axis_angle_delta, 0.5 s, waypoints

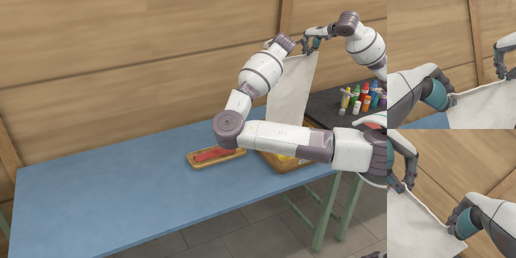R 757 -74 1351, 35 -4 -94, 92 19 33, 0, tips 18 49 153, 31 61 154, 6 63 154. L 756 117 1336, 32 -38 -87, -94 -1 -34, 0, tips 22 -47 153, 30 -65 155, 7 -60 154. Base. Camera -440 1015 1898, 78 -30 -55, -38 -92 -4

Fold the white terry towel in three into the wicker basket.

right position: 1.6 -0.1 -3.0; rotation: -0.83 -0.55 -0.09 1.2; thumb: 0.7 3.3 -1.5; index: -0.3 -2.1 -1.1; middle: 0.1 -1.2 -0.7
left position: 1.6 -0.1 -3.0; rotation: 0.68 -0.73 -0.09 0.5; gripper: 0.0; thumb: 0.3 -3.4 -1.5; index: -0.1 2.4 -1.2; middle: 0.0 1.1 -0.6
base: 0.0 0.0 0.0
